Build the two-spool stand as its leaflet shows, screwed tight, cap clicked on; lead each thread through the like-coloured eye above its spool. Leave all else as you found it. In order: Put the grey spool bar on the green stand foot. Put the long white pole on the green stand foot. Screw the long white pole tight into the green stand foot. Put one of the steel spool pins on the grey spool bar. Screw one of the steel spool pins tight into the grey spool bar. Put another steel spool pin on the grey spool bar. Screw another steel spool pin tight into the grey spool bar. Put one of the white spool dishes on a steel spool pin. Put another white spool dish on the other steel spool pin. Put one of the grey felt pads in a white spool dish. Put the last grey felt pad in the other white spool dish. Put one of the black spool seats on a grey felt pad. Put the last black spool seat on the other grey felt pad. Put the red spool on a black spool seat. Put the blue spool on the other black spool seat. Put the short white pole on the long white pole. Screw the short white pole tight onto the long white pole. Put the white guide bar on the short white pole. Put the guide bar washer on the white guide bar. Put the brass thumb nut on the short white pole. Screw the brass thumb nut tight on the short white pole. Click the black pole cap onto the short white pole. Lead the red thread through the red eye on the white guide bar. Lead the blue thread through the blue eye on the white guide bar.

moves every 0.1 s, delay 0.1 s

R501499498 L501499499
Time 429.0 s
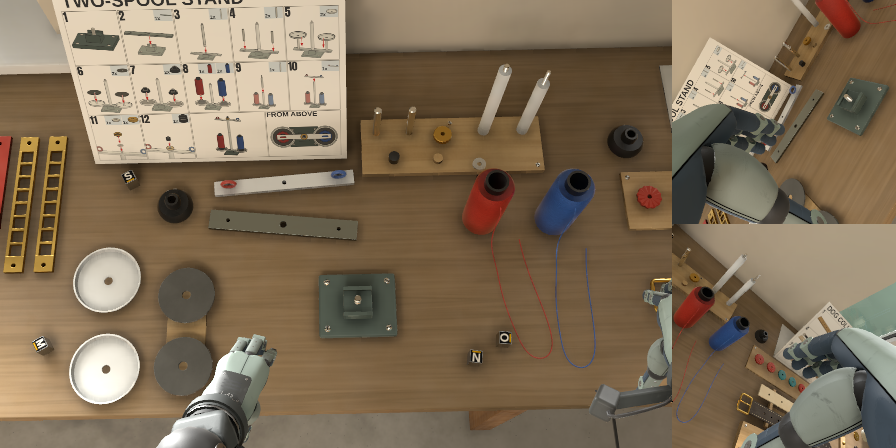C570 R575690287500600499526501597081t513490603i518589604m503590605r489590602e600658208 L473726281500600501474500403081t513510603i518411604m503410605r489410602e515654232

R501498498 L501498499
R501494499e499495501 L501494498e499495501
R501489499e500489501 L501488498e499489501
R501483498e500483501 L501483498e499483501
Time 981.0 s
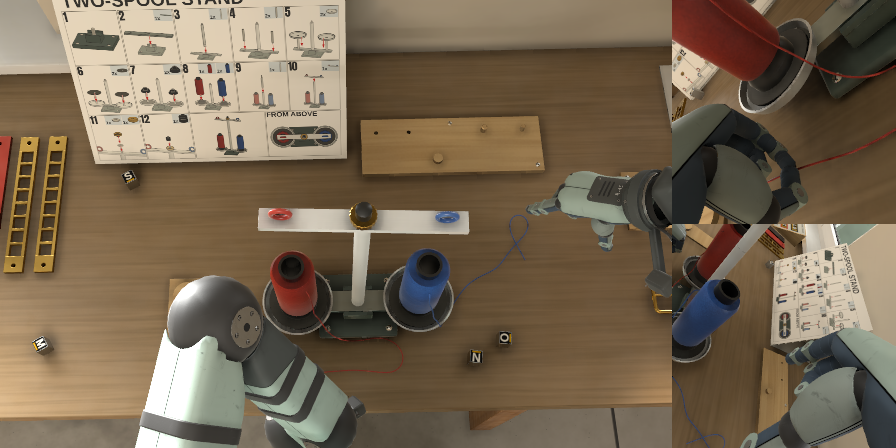C570 R567720329500600499412500548060t513489603i513587604m506537562r492534556e618668257 L478785298500600501533501406000t514467590i516458591m505464558r492465552e469680290

L499496499m500500501
Lt500499500
hold
Rt500502501i500499501 L499499499
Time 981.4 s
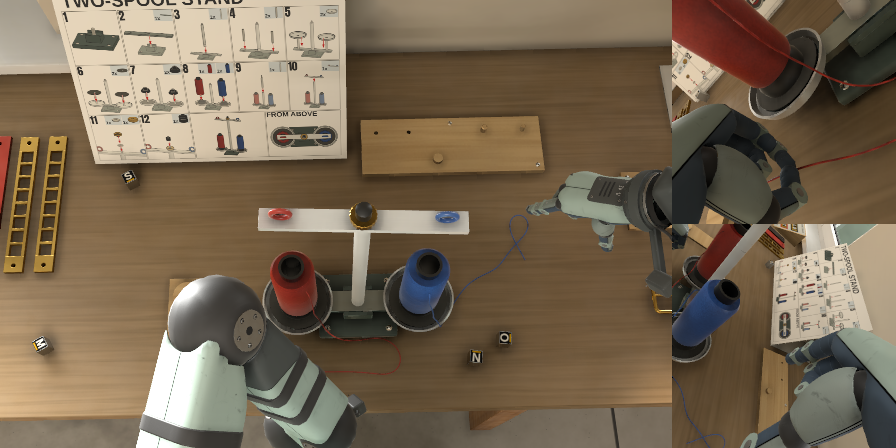C570 R567721329500600499412500548060t513489603i513587604m506537562r492534556e618668257 L478783298500600501533501406000t514467590i516457591m506464559r492465552e468679289

R492496500500499502500t500506501i500495501 L500491498r500501501
R482492502500497504500t500509501i500492501 L500480499
R469487504501494507500t500510500i500490500 L500467499m500500501
R459483506501492510500t500511500i500490500 L500455500500501500500
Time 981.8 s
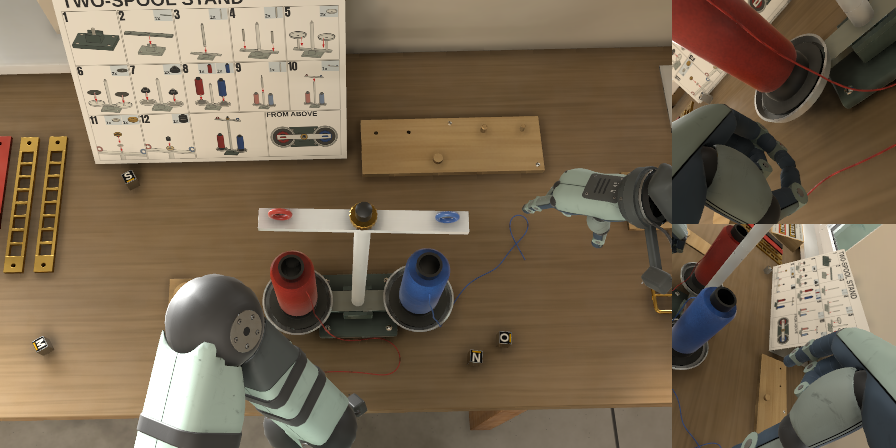C570 R564719329497600499411498546052t513495604i513582605m506537562r492534556e617667259 L478779298500600501533501406000t514467591i516457591m506464559r492466553e468675289

R452480507501491512500t500511500i500490500 L505449503501505502500t501499499
R451480508501490512500t500511500i500489500 L511448506502509503500e483457478
R450480508501490512500t500511500i500489500 L518453509503513504500e486466480
R450480508500490513500t500510500i500489500 L521460512504516505500e490474482
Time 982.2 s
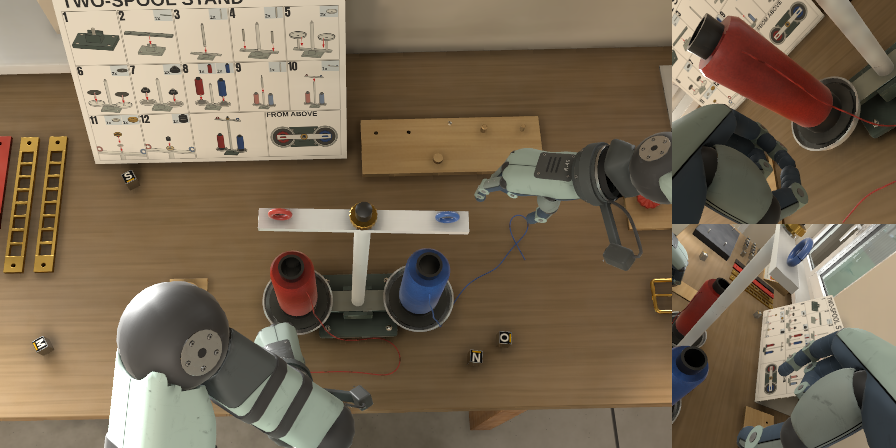C570 R545711333481598499408483535033t513508604i513569606m506537562r492534556e611667266 L481759299498600503527503404000t514467590i516457591m506464560r492466553e462657281

R450479508500490513500t500510500i500489500 L521466512505518506500e492480485
R451480509501491513500t500509500i500494500 L519469511505518506500
R450480508501491513500t500509500i500494500 L515471508504518506500
R449480508501490513500t500500499 L512473505504518505500
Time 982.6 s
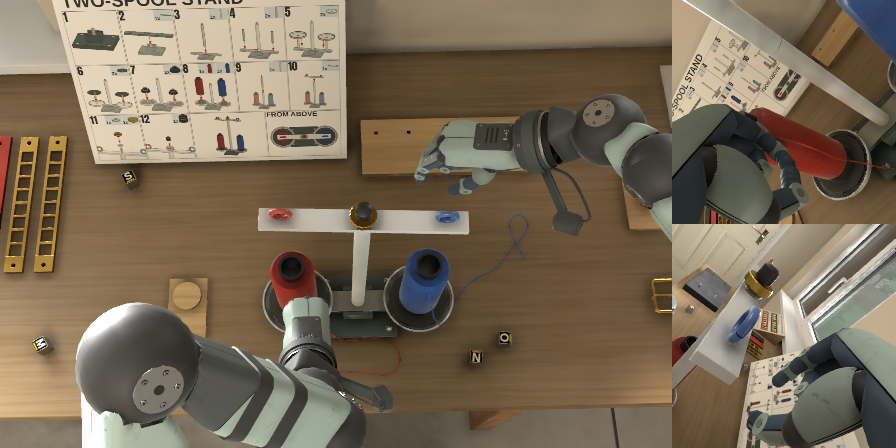C570 R523703337464593495408466521015t513519604i513557606m506537562r492534556e601669276 L490744305491599510502511401000t514467590i516457591m506464560r492466553e459647274

R449479508501490513500t500499499i500495499m500500499r500500499 L510475503505518505500
R450480509501491512500t500501500i500498500m500499500r500499500 L507476503505518505500
R452481508501491512500 L506477502505518506500
R454483507501491512500m500500501 L505477500505518506500
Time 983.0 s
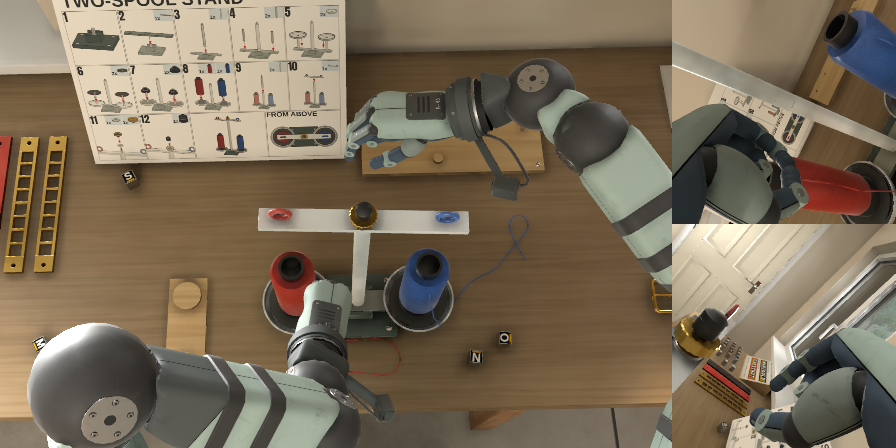C570 R499693342447584489415448507010t513522604i513552605m506537562r492534555e581674287 L494732308486597521472516406000t514467590i516457591m506464560r492466553e450641267

R464487506501494509500t499500500i500499499 L504478499504517506500
R475490503500496507500t500501500i500498499m500500499r500501499 L504478499504518505500
R487494500500498504500t500502500i500501500m499500500r500501500 L504478498504518505500
Rt500502500i500499500m500500499r500500499 L504478498505518506500
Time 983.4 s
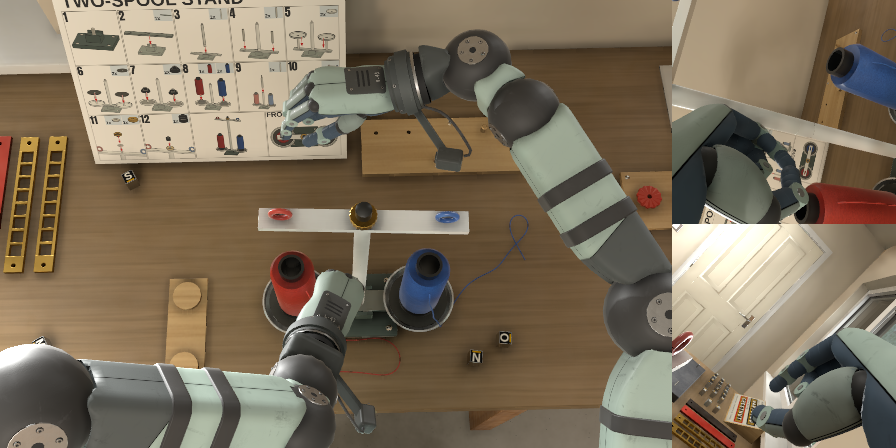C570 R486688344439578484421438499008t513524604i513551605m506537563r492533555e570676291 L496723308484594530450518415000t514467590i516457591m506464560r492466553e442639264

R500499499m500500499r500500499 L504479498505518506500
Rm500500498 L503479499504518506500e470508495
Rt500501500i500501500m500500501r500500501 L503479499504518506500e471510496
L502479499504518506500
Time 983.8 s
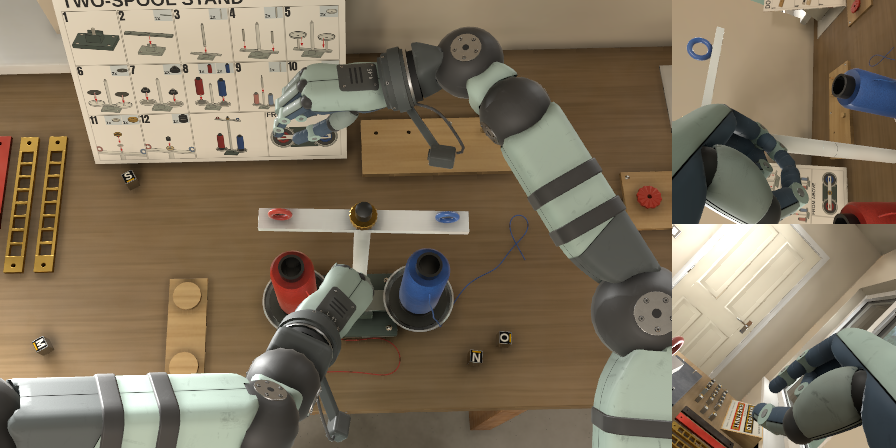C570 R485688344438577484422437499006t513525604i513551605m505537561r492534554e569677291 L497713308486590541426518435000t514467590i516457591m506464560r492466553e427641260

L503479498505518506500
L502479499505518506500
L500481499504518506500
L497484500504518506500
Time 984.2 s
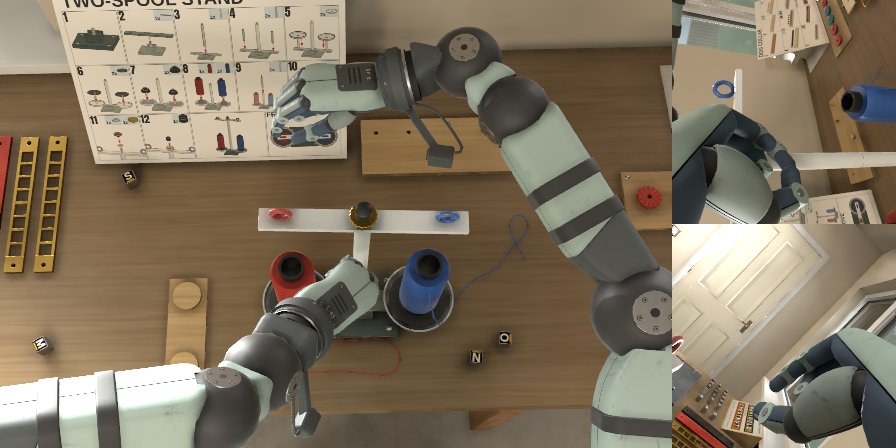C570 R484688344438577484422437499006t513526604i513552605m505537563r492534556e569677291 L498704308490586550410514458000t514467590i516457591m506464560r492466553e417644256

L492487501505518505500
L487491501505518505500
L478497502504518506500
L470503504504517506500
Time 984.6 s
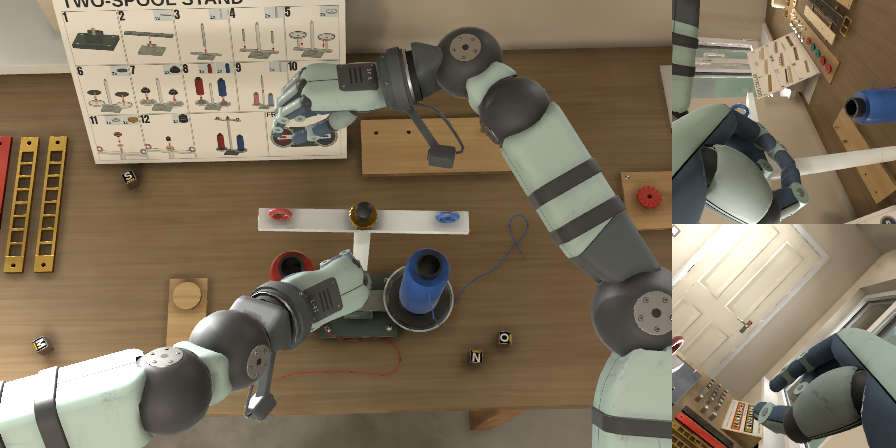C570 R484688344438577484422437499006t513526604i513552605m505537563r492534556e569677291 L495700309496582557402509481000t514467590i516457591m506464560r492466553e410649254

R501499498 L468504506504516505500
L471502507504513504500
L482495508502508503500
L493488508
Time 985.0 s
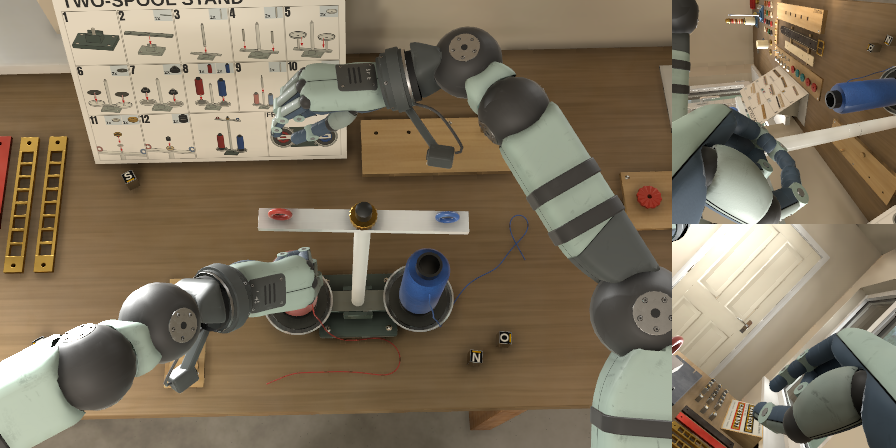C570 R484688344438577484422437499006t513526604i513552605m505537563r492534556e569677291 L482701312504579562400502504000t514467590i516457591m506464560r492466553e398658249

L500489505500501501500
L502494501
hold
L501499499
